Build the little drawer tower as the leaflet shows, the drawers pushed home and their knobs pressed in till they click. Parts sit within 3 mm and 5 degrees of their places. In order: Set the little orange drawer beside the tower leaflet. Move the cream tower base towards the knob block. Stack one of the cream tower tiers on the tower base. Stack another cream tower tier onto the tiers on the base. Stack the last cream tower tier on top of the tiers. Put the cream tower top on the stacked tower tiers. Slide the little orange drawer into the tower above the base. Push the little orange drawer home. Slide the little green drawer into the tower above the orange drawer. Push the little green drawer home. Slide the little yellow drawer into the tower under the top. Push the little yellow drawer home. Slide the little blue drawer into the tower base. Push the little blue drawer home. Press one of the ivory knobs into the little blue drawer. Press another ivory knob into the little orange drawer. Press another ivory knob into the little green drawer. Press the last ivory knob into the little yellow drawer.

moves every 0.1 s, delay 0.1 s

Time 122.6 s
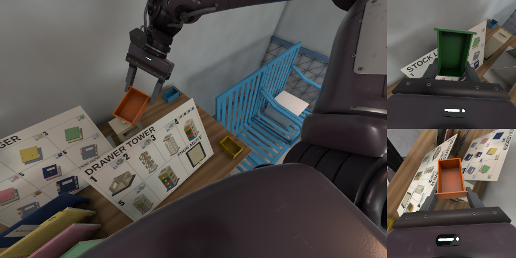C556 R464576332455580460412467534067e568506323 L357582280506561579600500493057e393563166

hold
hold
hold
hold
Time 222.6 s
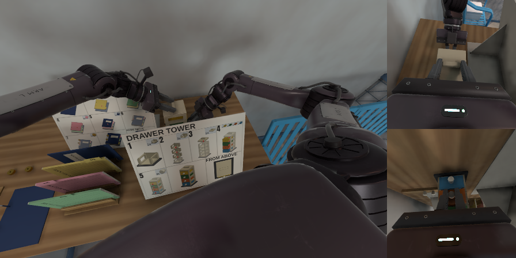C556 R499646361435574485522499402014e595573319 L485612357575564517522500402043e408543272

R498500499
hold
hold
hold
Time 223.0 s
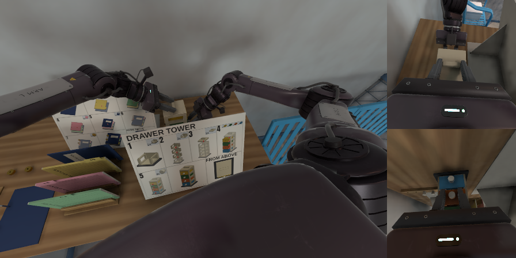C556 R499646360435574485522499402028e595573319 L485611357575564517522500402043e408543272

hold
R509496501
R518492504501499500500
R519485506503497501500
R514478507507493502500
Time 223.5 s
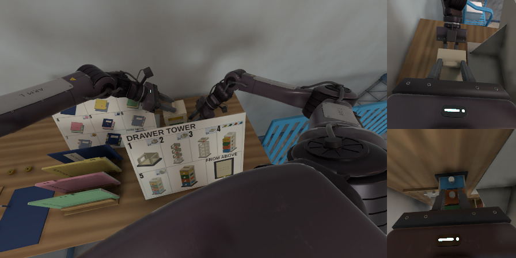C556 R503645361435574485522500402028e597571318 L485612357575564517522500402043e408543272

R504468510512487502500
R495459512516481503500
R491453513519478505500e490486513
R491450514520476505500e488483513
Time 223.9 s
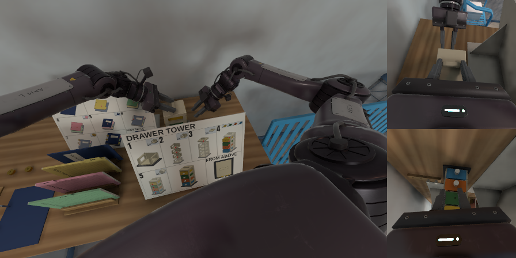C556 R505631366435574485539517410028e598566319 L485612357575564517522500402043e408543272

R492450514521476505500
R491452514521477505500
R491460512519478505500
R490470510518478505500e483486512
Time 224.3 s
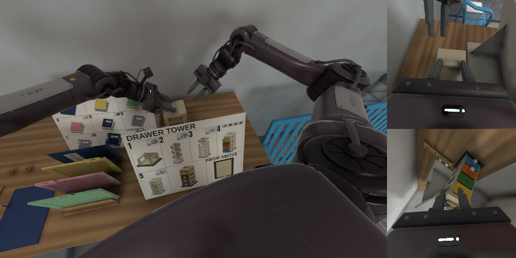C556 R502610373434574485565545439028e594559324 L485612357575564517522500402043e408543272

R488481509520478505500e485487511
R486489509522477506500e486489509
R485496509524474507500e484493511
R483498509526471507500
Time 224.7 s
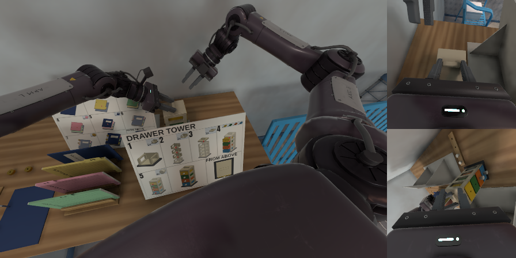C556 R497601378434573485575563480028e589553328 L485612356575564517522500402043e408543272

R482499509526470508500
R481499508527470508500
R482500509528471508500
R482499509528471509500
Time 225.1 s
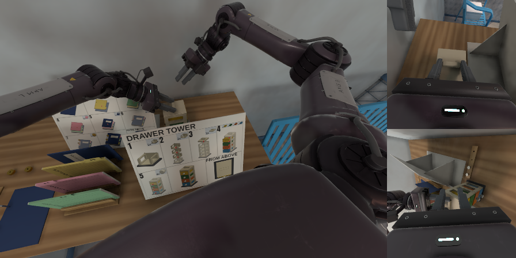C556 R489600382432572484563568539028e581551332 L485612356575564516522500402043e408543272

R482499509527471509500
R483500508526473508500
R485502506523477507500
R488508504519481506500
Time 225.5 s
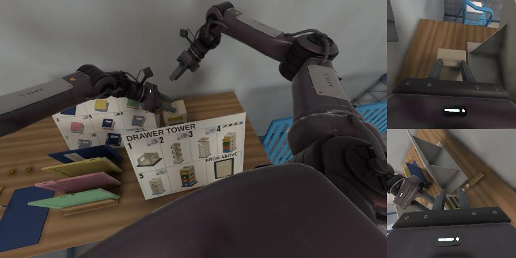C556 R482600387431570483528548583028e573548335 L485612356575564517522500402043e408543272

R489517501516484505500
R490527499513487504500
R491537496511489504500
R491546494510490504500
